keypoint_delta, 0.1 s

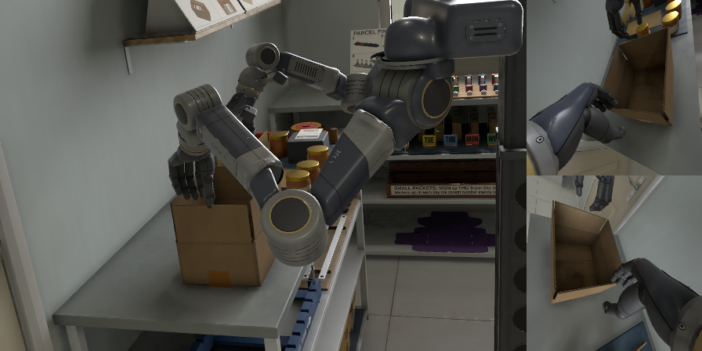R -108 449 1469, 1 100 0, -81 1 -59, 44, tips 15 18 124, 21 77 125, 4 77 125, -13 78 122, -27 79 109. L -168 450 1191, 1 100 0, 39 -1 -92, 44, tips 15 -18 125, 21 -77 125, 4 -78 125, -12 -78 121, -27 -80 109. Base. Camera 668, -4 33 94, 99 11 0

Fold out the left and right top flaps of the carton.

R499500488475500498522499506t501518497i500490499m500494499r500496500l499497500 L508500510479500515515499487t501484497i500509499m500506499r500504500l500504500 B500500500
